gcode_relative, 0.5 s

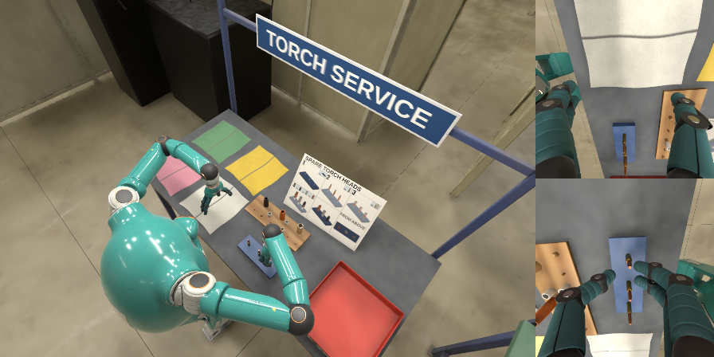R 334 -266 959, -1 -1 -100, -100 -1 1, 25, tips 0 -21 145, 12 20 146, -12 21 147. L 341 94 988, -1 -1 -100, 100 -10 -1, 126, tips 0 75 145, 12 -74 147, -12 -74 147. Base. Camera 7 -566 2166, 41 41 -82, 70 -71 0

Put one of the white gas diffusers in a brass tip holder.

T1 G91 G1 X52.6 Y23.0 Z11.2 A0.4 B-0.9 C-4.4 S25.1
